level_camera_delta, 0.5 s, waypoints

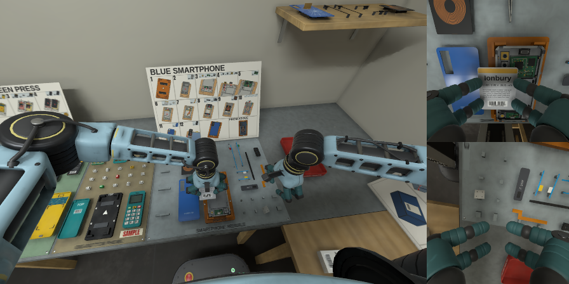R 223 522 234, 0 100 0, -30 0 95, 22, tips 19 -19 109, 19 19 109, -19 18 109, -19 -18 109. L -24 560 242, -1 100 0, 99 1 11, 42, tips 19 29 113, 19 -30 114, -19 -29 114, -19 29 113. Base. Head -8 50. Camera 598, 0 77 64, 100 0 0

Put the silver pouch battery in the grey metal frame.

R500500500500500500501t500500500i500500500m500500500r500500500 L537511477499499499485t500494497i500510496m500510496r500491496 B500500500
